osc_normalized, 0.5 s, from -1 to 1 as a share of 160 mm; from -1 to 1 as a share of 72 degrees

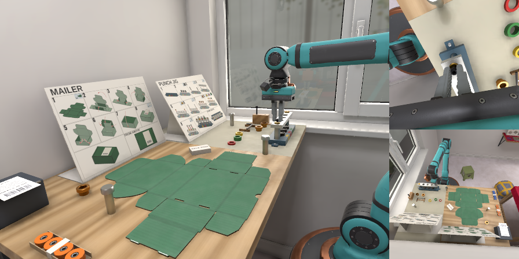R 371 -63 103, 0 -1 -100, 98 -18 0, 12. Camera 228 881 331, 46 -85 -27, -89 -46 -7

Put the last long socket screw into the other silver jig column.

[0.002, -0.002, -0.001, 0.000, 0.000, 0.000, 0.51]
